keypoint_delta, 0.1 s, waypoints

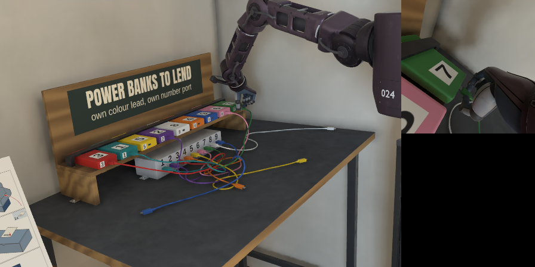R 124 386 1554, -4 99 10, 61 -5 79, 2, tips 16 28 90, 17 48 91, 5 38 53, -9 36 47, -18 36 43. Base. Camera 1322, -2 29 96, 100 9 0

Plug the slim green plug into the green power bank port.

R506501496502500504498500497t503510494i500492495m500500500r500500500l500500500 B500500499
